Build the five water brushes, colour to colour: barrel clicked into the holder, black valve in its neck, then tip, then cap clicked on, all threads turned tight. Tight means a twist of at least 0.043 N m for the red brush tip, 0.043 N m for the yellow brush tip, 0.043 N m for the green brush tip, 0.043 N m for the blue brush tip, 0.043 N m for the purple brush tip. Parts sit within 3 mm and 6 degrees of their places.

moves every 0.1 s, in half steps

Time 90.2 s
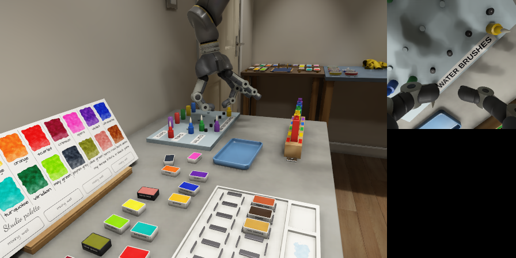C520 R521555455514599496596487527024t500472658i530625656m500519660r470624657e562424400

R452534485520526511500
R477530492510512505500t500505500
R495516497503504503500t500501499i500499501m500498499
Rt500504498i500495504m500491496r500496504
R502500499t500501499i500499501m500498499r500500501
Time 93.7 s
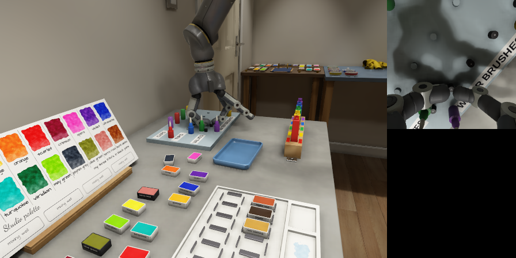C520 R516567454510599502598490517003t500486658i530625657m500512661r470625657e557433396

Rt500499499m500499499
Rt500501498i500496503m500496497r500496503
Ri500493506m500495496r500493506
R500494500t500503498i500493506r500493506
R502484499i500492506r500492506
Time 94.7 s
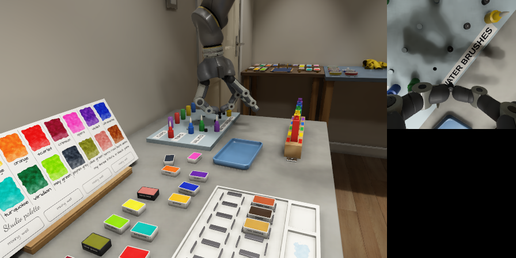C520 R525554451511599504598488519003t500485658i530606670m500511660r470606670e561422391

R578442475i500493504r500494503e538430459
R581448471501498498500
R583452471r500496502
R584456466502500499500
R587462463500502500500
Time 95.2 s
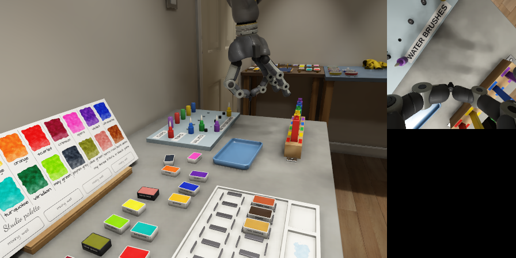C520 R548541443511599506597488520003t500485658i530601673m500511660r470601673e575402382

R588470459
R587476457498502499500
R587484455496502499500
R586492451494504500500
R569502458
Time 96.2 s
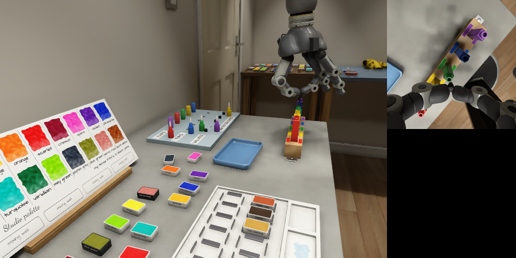C520 R576539427510600502598490518003t500485658i530601674m500511660r470601673e593386379

R500500500
R500504500497500503500
R502512499490502509500
R502516501489502512500
R503514503493500511500
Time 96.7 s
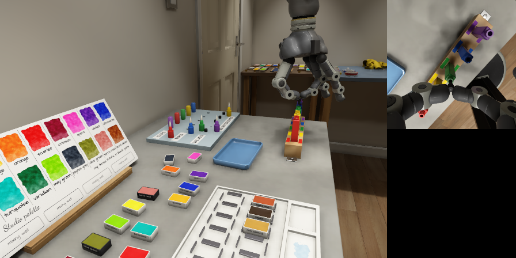C520 R576541427504600496598497518003t500485658i530601674m500511660r470601673e594386385

R502512499496500507500
R501512498497500503500
R500512500
R498512501
R500508500
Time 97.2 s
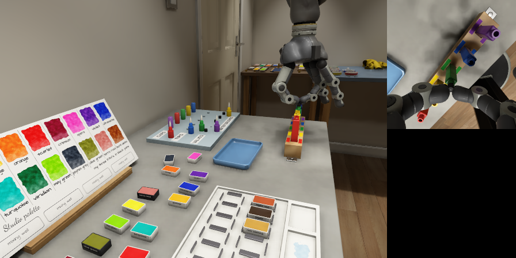C520 R576545427502600494598499518003t500485658i530601674m500511660r470601673e593388390

hold
hold
R500500500500498500500m500497499
Rt500501500m500499500
Rt500499500m500501500
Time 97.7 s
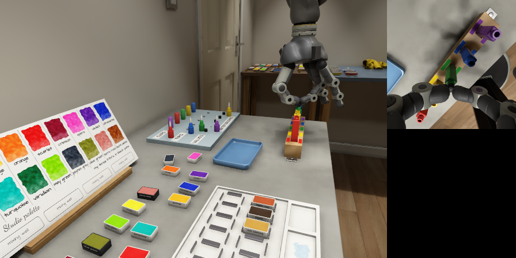C520 R576545427502600494598499519003t500485658i530601674m500511660r470601673e593388390

R500496500500502500500t500497500m500502500
R499480502t500496500m500504500
R494466508500502500500t500493500i500509495m500508500r500509495
R469464528502504499500i500516490r500515491
R442472551503508497500t500498500i500516489m500504500r500518488
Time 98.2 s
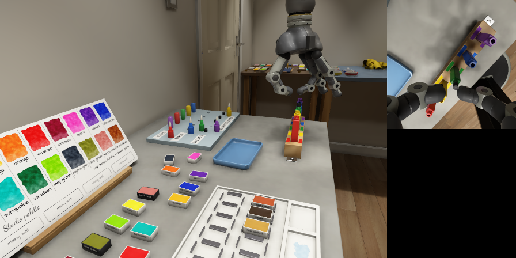C520 R571538431502600495599499516016t500479658i530611667m500519660r470611668e596386387

R425488562503510497500t500499500i500515489r500515489
R421502565503508497500i500510492r500510492
R421512565503508497500r500506495
R419518564504510499500i500503497
R418524560504510499500
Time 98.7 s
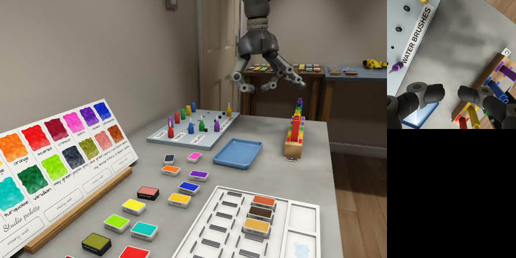C520 R549540449505600497600495506017t500478658i530623658m500519660r470624658e580398390

R419530556503508497500r500501499
R419538551503508497500
R420544547503508497500
R423552542503506497500i500501500
R429558534503506497500
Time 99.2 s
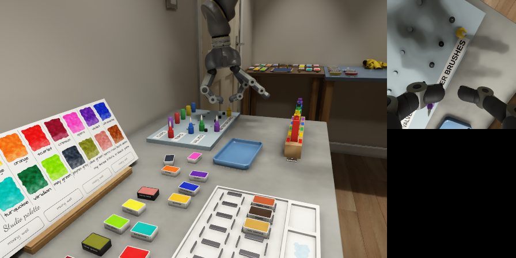C520 R527552462510599499599490499017t500478658i530625657m500519660r470624657e563420397

R448552522
R468540512502502501500
R485520507501502502500
R496506501
hold
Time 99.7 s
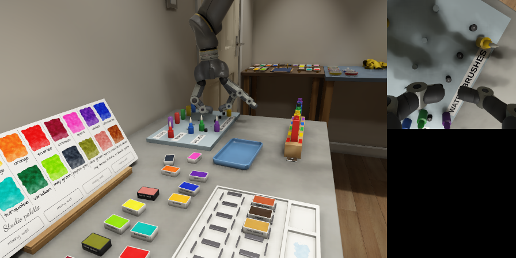C520 R521559465511599499599489497017t500478658i530625657m500519660r470624657e558432400

hold
R500518500502500501500
R500536500
R500538500t500502499i500498502m500497499r500498502
R501526502t500503500i500499500m500498500r500501500
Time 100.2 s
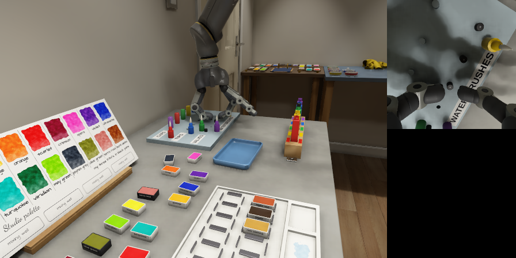C520 R521566465511599500599489497016t500479658i530624657m500518660r470624658e557435401

R502512499t500502499i500499501m500497499r500499501
R502504499t500503499i500496504m500496498r500495504
Rt500499500i500503497m500499500r500500499
Rt500501499i500500499m500497499r500501499
Rt500503501i500504497m500498502r500507494
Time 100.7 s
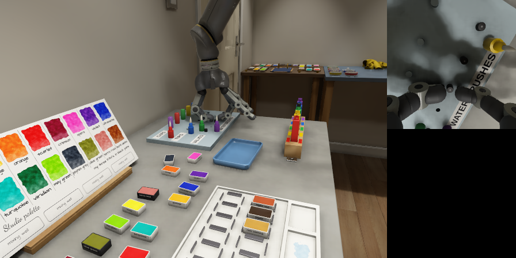C520 R521567465510599500599490497010t500481657i530622659m500514659r470619662e557436401

Rt500504501m500497501
Rt500504501m500497501
Rt500504500m500495500
Rt500504500m500495500
Rt500499500m500499500
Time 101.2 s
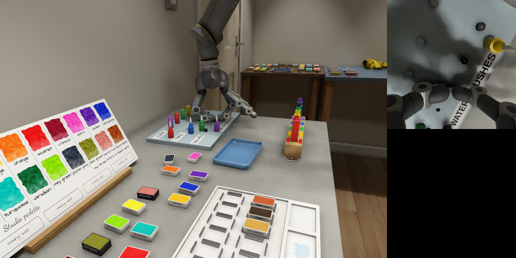C520 R521567465510599500599490497003t500485659i530625657m500511661r470625657e557436401

Rt500501498i500498502m500498498r500499501
Rt500502498i500493506m500496497r500495505
R500498500t500503498i500493506r500491507
R500490500i500492506m500495498r500491507
R501478498i500492506r500492506
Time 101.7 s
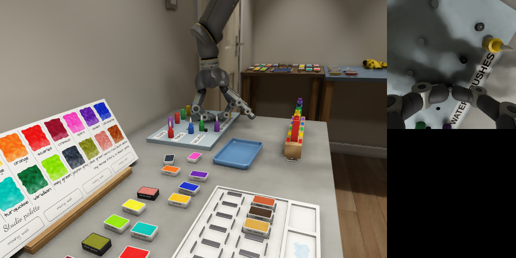C520 R521566465510599500599490497003t500484658i530617664m500510660r470616664e557436401

R509468487502498499500i500492506r500492506
R518462476t500504498i500492505r500492505
R533450457504498499500i500492505r500492505
R546436444506498498500i500493504
R554432436506498498500i500493504r500494503
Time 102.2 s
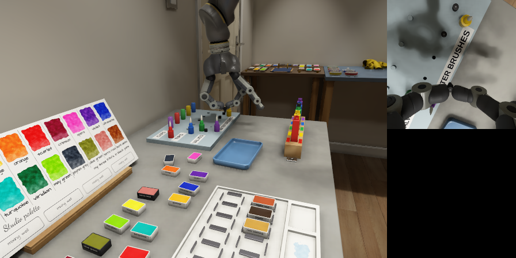C520 R529552454510599504599490498003t500484658i530605671m500510660r470606671e562421391

R558438435
R564446435i500496502m500495497r500495502
R568450436501500498500
R572456433499500498500
R574462432
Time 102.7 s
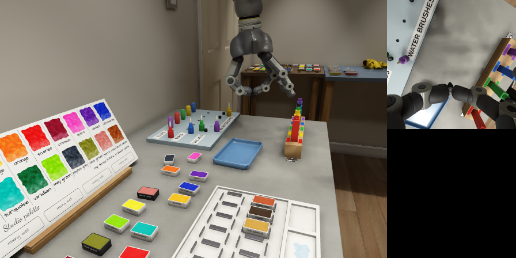C520 R548538436510599505600490498003t500485658i530601673m500510660r470600673e576400376

R579470435498502499500
R580480432496502499500
R580492432494502500500
R575504438494502500500
R554518457
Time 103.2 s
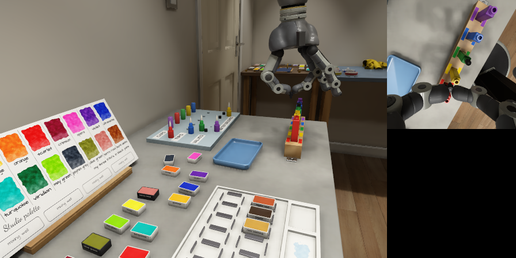C520 R569535418509600501600491497003t500485658i530600673m500510660r470600673e594387370

R530528474497500497500
R512520490
R504506499
R502500499
hold
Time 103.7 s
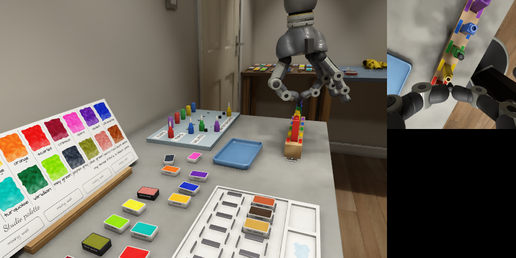C520 R571539416510600501599490497003t500485658i530600673m500510660r470600673e593387370

hold
hold
R501508502495502506500
R501516502493502511500
R501516502494500508500
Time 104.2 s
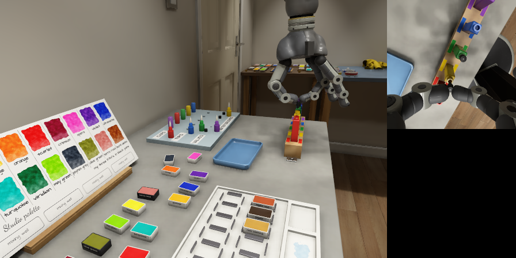C520 R571541417506600497600494497003t500485658i530600673m500510660r470600673e592387374

R501514502497500505500
R500512500499500502500
R500510500
R500510500
R500510500
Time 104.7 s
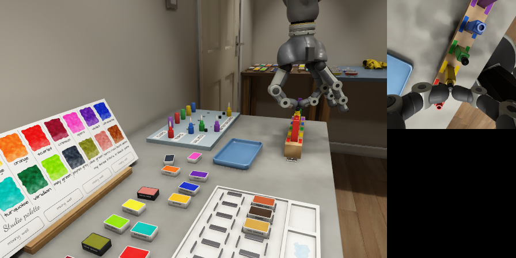C520 R571544416504600496600496497003t500485658i530600673m500510660r470600673e591388378

hold
hold
hold
R500500500500498500500t500502499m500497498
Rt500501500m500499500
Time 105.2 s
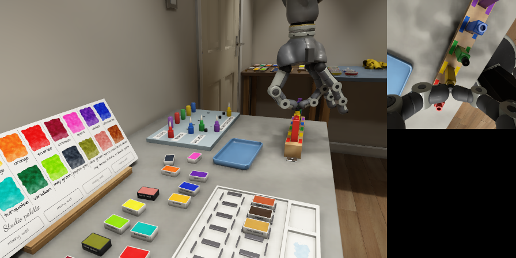C520 R571545416504600496600496498003t500485658i530600673m500511660r470600673e590389378

Rt500498500m500502500
R500496500500502500500t500497500m500503500
R500480500t500495500m500505500
R499460502t500493500i500509495m500509500r500509495
R487448520500504500500t500495500i500515491r500514492
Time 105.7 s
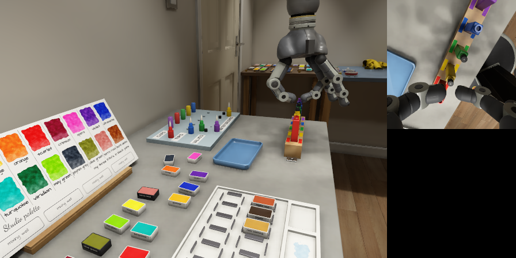C520 R571539417504600496600496497014t500479658i530605671m500517660r470604671e594386376

R471450544499510498500t500499500i500516490m500504500r500515490
R453472566501512498500i500515489r500513491
R443498582503514497500t500501500i500510492r500510492
R443512588503514497500i500507494r500507495
R443518590502512499500r500505496
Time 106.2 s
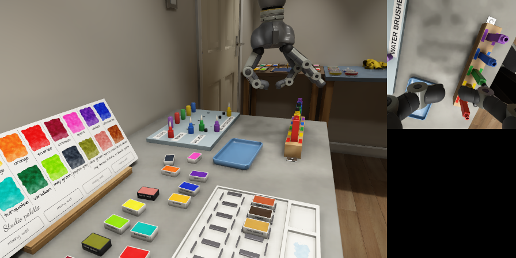C520 R557535437506600497599493484017t500479658i530623658m500520660r470621659e586392379

R445520588502510501500i500502498r500504498
R444522586504510501500r500503498
R444528584504508501500i500501499
R443532582504504501500
R443538580
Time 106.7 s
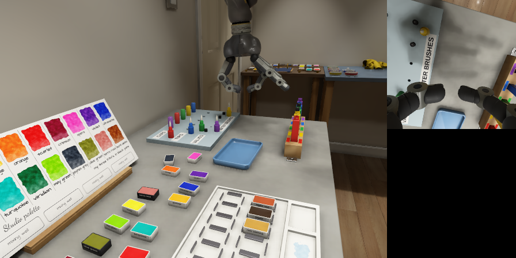C520 R541543461507600499597493478017t500479658i530624657m500520660r470625657e570409391

R441544574502500499500
R440556564499496498500
R443562553499492498500
R457556536499492498500
R468542520498494501500
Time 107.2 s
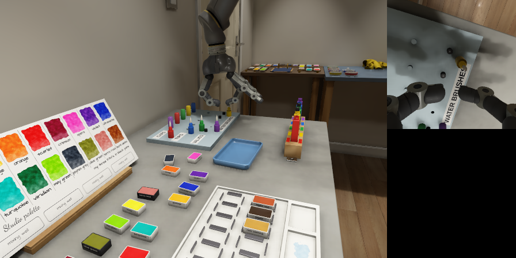C520 R527558475511599498598489482017t500479658i530624657m500520660r470625657e560431405

R484522509
hold
hold
hold
R499520498502500499500
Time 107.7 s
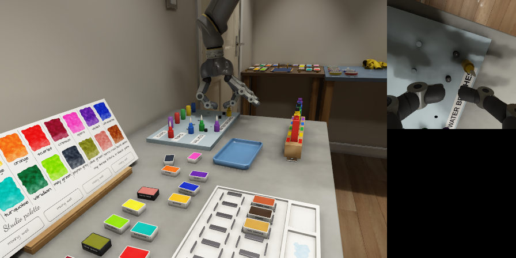C520 R526560476510600498598490483017t500479658i530624657m500519660r470625657e560434407

R499538498
R499538498t500502499i500498502m500497498r500498501
R501526502t500502500i500501500m500498500r500499500
R501512502t500502499i500499501m500497499r500499500
Rt500502499i500494505m500496499r500494505
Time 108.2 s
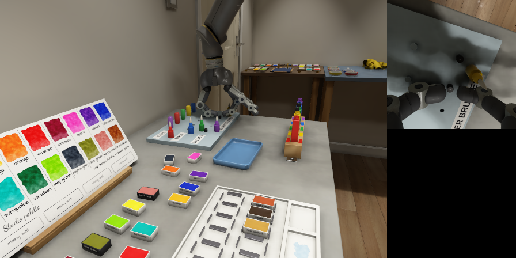C520 R526567476510599498598490483013t500481657i530623659m500517659r470623658e558439408

Rt500499500i500500499m500500501r500502499
R502500499t500501500i500503498m500498500r500501500
Rt500503501i500507494m500497501r500504497
Rt500504500m500495500
Rt500505500
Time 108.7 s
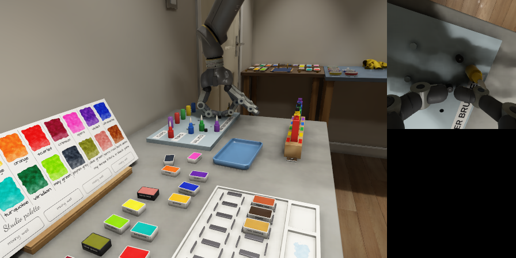C520 R526567476510599499598490483006t500483658i530624658m500513660r470625657e558439408

Rt500504500m500495500
Rt500504500m500495500
Rt500499500m500499500
Rt500501498i500498501m500497497r500498502
Rt500502498i500494505m500496497r500494506
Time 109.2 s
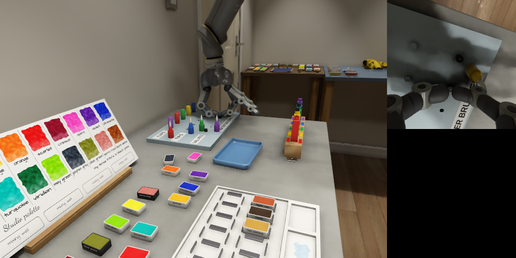C520 R526567476510599499598490483003t500484658i530623659m500510660r470624658e558439408

R500498500t500504498i500493506m500495498r500491508
R500490500i500492506r500492507
R502480499i500492506r500492506
R511472495502498499500i500492506m500495497
R524466489i500492505
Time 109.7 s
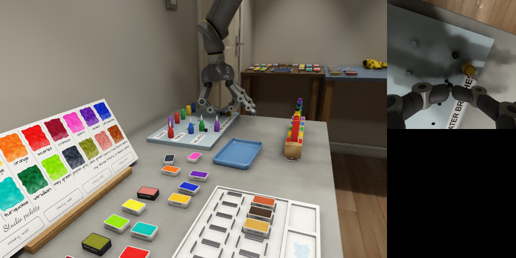C520 R527562475510599499598490484003t500485658i530612667m500511660r470609670e559436406

R544454479503498497500i500492505
R560442470505498496500
R568438463i500495503
R573442459504500499500
R577450456
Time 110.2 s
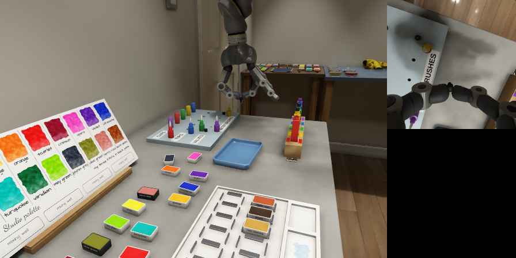C520 R545547466511599504598490484003t500485658i530603673m500511660r470607671e566416396

R577454452
R578460447
R578468445498502499500i500498501r500504497
R578474441
R578478441496502499500
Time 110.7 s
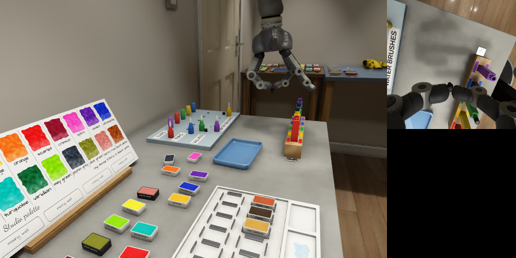C520 R566538450510599503598490483003t500485658i530601674m500511660r470606671e579398386

R577486437494502500500
R572496441
R551508453496500499500
R529516472
R514514490
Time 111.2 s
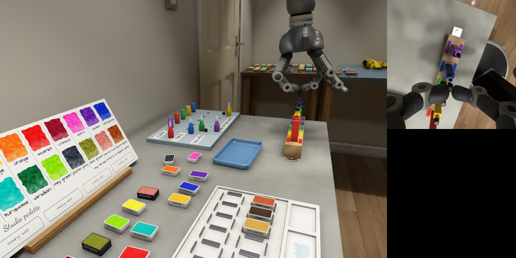C520 R581539438510600499598491483003t500485658i530601674m500511660r470606672e589389383

hold
hold
hold
R498508501498500499500
R499516498
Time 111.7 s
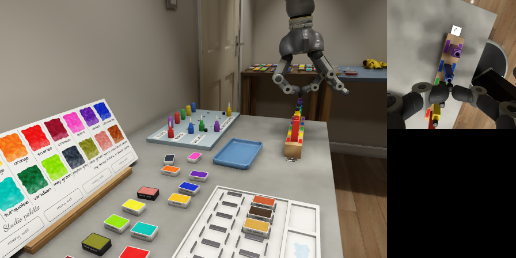C520 R581540438510599498598489483003t500485658i530601674m500511660r470606672e588390384

R500516500
R500512500
R500510500
R500510500
R500510500
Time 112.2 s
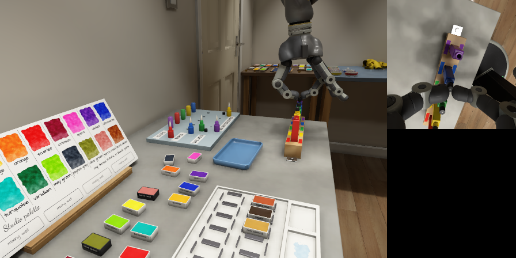C520 R581544438511599498598489483003t500485658i530601674m500510660r470606672e586392386

R500510500
hold
hold
hold
Rt500503498i500499500m500496498r500504498
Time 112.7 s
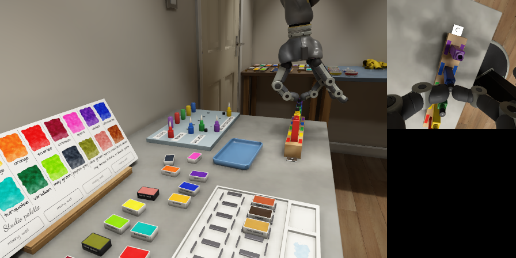C520 R580545438510599498598489483003t500485658i530601674m500511660r470606672e585393387

R502500499500498500500t500501499m500499499r500501499
Rt500499500i500501500m500501500r500499500
R500500500500502500500t500497500i500501500m500502500r500498501
R500492500t500496500m500504500r500496503
R500486500t500492500i500509494m500509500r500506497
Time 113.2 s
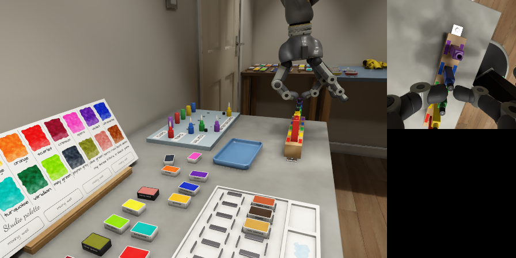C520 R581544438510599498598489483008t500482658i530601674m500513660r470605672e585393386

R500482500t500494500i500515491r500513490
R500484500t500496500i500516489r500510493
R500490500i500514489r500513489
Ri500510492r500511491
Ri500507494
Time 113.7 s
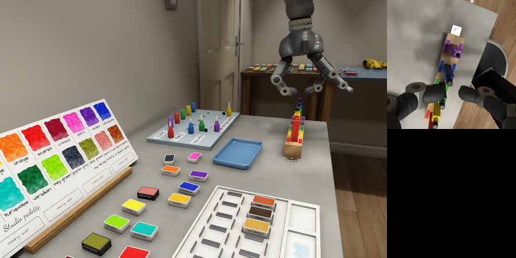C520 R581541438510599498598489483020t500477658i530623659m500520660r470618663e587391385

Rr500509492
Rm500501500r500504496
Rt500492508i500504496m500509507
Rt500474518i500505496m500530518r500503497
Rt500449520m500548519r500503497
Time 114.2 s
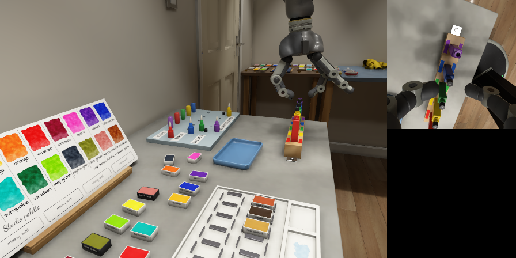C520 R581541438510599498598489483051t500464670i530623659m500538673r470619662e587391385

Rt500442512m500555511r500503497
Ri500501499r500503497
Rt500473496m500525497r500506494
Rt500488496
Rt500494498
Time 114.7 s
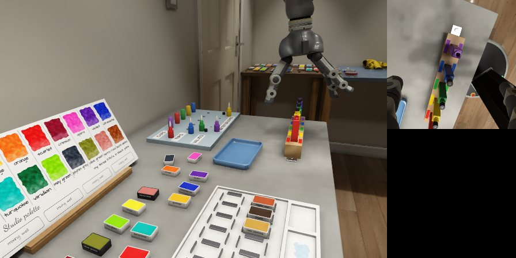C520 R581541438510599498598489483152t500409676i530625657m500590678r470619662e587391385

R498498501t500501499m500497499
R488486508498492501500t500511500m500489500
R472476519498482501500m500489500
R446482535498466501500t500510499m500489499
R422492546498452501500t500508499m500489499
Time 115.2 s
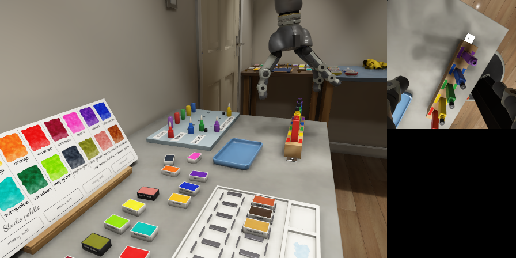C520 R572537444510599499599490503131t500421676i530625657m500576678r470619662e587391385

R407500547499444502500t500507500m500489500
R404506541499442502500t500506500m500488500
R403508531499442504500t500506500m500487501
R401512524499440504500t500507499m500488500
R398514514499438504500t500508499m500488500
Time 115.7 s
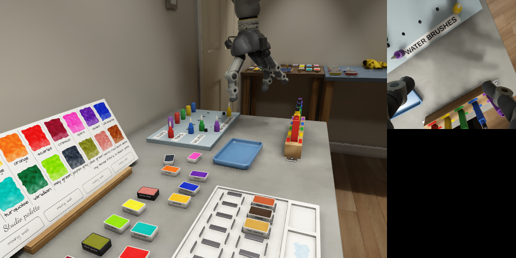C520 R544539453508600503582492557104t500430676i530625657m500558678r470619662e579399393

R397516506501436504500t500508500m500489500
R398518495502436506500t500509500m500488500
R401520484499438504500t500509500m500488500
R403524475499438502500t500510500m500488500
R409526469499440502500t500510500m500488500
